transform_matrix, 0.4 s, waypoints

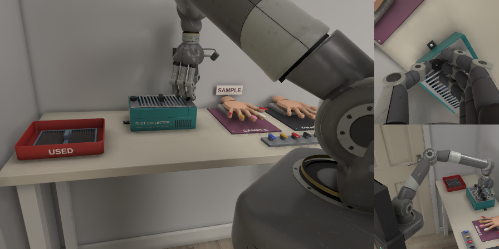R 616 -278 111, 0 0 -100, -25 97 0, 19, tips 0 -22 176, 30 17 177, 0 21 178, -30 16 177. Base. Camera 31 415 347, 60 -71 -37, -75 -66 6
matrix: -0.968 -0.251 0.002 0.616 -0.251 0.968 -0.002 -0.278 -0.001 -0.003 -1.000 0.111; gripper: 0.019; thumb: 0.000 -0.022 0.176; index: 0.030 0.017 0.177; middle: 0.000 0.021 0.178; ring: -0.030 0.016 0.177
base: 0.000 0.000 0.000

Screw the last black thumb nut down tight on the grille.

matrix: -0.744 -0.668 0.002 0.616 -0.668 0.744 0.005 -0.277 -0.005 0.003 -1.000 0.108; gripper: 0.032; thumb: 0.000 -0.029 0.175; index: 0.030 0.024 0.177; middle: 0.000 0.027 0.178; ring: -0.030 0.024 0.177
